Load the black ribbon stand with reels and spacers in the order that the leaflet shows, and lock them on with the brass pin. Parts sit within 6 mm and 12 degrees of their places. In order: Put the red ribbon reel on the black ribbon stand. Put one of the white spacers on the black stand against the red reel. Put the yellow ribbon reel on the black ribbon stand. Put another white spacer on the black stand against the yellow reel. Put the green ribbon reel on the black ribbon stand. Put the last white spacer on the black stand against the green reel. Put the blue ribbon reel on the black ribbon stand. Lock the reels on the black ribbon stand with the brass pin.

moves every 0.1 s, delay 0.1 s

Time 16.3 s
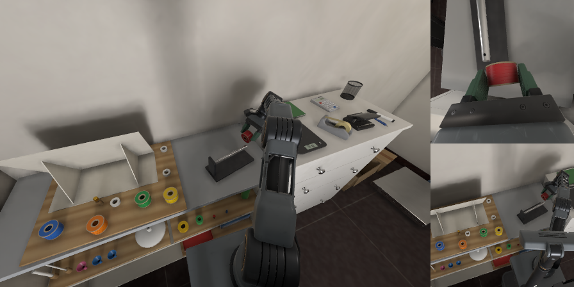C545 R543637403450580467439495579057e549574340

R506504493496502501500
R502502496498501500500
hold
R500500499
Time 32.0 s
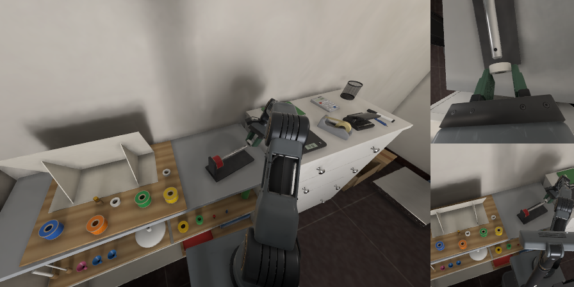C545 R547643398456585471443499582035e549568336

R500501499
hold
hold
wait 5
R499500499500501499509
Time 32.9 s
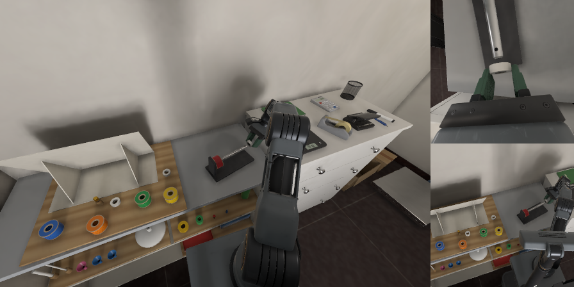C545 R547643397456585471444499583035e549568336

R498501498
R497502497
R496503497
R494503496
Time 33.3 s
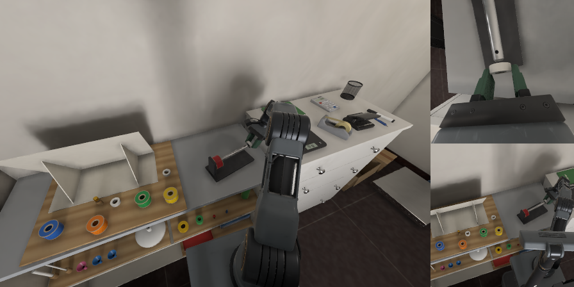C545 R546644396456585471445500583035e549567335

R492502494
R488501492
R483501489500500500509
R477500485
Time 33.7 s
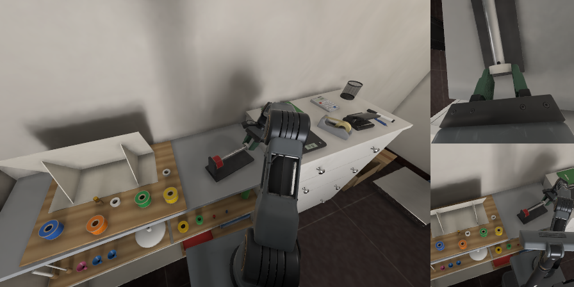C545 R541645393456585471445500583036e546564333

R473500482
R469500479
R468500478
R467499478
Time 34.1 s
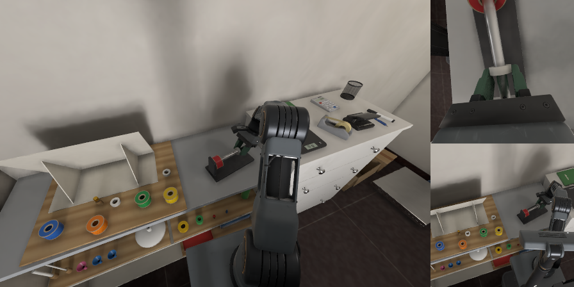C545 R528645384456585471445500583035e540556327

R467500478
R470500480
R475500483
R481499487
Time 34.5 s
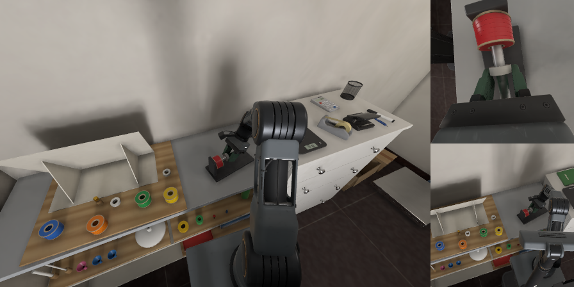C545 R516645376456585471445500583035e536552323

R487499491
R493500495
R497500498499500500514
R499500499499500500513
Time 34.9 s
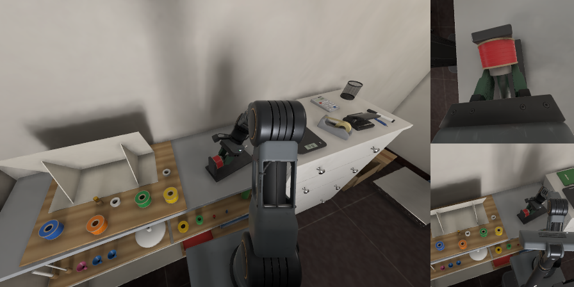C545 R511645373456585471445500583035e533550320

hold
R499500500
hold
hold
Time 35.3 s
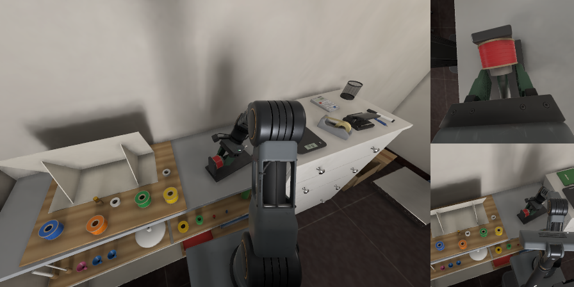C545 R511645373456585470445501583048e533550320

hold
hold
hold
R500496500
